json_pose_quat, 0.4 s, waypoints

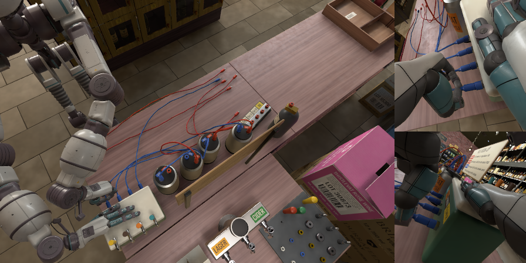R 979 -96 110, 9 46 -88, 21 86 47, 33, tips 65 130 91, 38 177 119, 7 190 126. L 859 -99 75, 14 -19 -97, 15 -96 22, 0, tips 22 -49 132, 28 -66 135, 9 -55 83. Base. Camera 1188 134 1184, -30 27 -91, 58 81 4
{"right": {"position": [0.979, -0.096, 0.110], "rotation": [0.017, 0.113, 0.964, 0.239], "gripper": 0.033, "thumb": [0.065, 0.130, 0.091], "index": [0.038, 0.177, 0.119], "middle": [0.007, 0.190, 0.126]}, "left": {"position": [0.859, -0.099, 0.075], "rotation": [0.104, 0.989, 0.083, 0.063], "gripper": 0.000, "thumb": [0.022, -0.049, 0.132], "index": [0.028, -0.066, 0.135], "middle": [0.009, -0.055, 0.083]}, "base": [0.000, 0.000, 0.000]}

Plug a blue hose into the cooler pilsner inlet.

{"right": {"position": [0.981, -0.099, 0.076], "rotation": [0.026, 0.110, 0.965, 0.238], "gripper": 0.018, "thumb": [0.067, 0.129, 0.092], "index": [0.037, 0.174, 0.123], "middle": [0.006, 0.182, 0.135]}, "left": {"position": [0.858, -0.092, 0.100], "rotation": [0.100, 0.990, 0.085, 0.058], "gripper": 0.012, "thumb": [0.024, -0.035, 0.134], "index": [0.026, -0.081, 0.135], "middle": [0.008, -0.055, 0.093]}}
